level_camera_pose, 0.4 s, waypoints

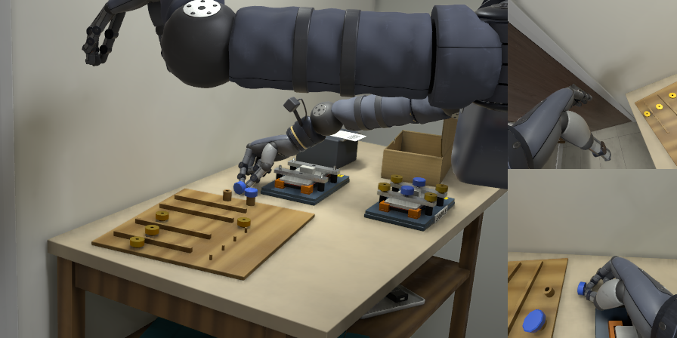R 16 557 1734, -41 80 -43, -72 0 70, 0, tips 15 38 124, 17 55 125, 6 45 62, -10 43 56, -22 42 51. L -164 221 1255, 0 100 0, 95 0 -30, 96, tips 15 12 123, 21 -106 124, 4 -106 125, -13 -107 122, -28 -104 102. Base. Camera 578, 2 29 96, 100 -6 0
R504639684459580457428500570000t500500500i500500500m500500500r500500500l500500500 L459555564500600500595500470096t500500500i500500500m500500500r500500500l500500500 B500500500

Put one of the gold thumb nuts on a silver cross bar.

R504640684454576453428500570000t502510496i501490497r500499500l501499501
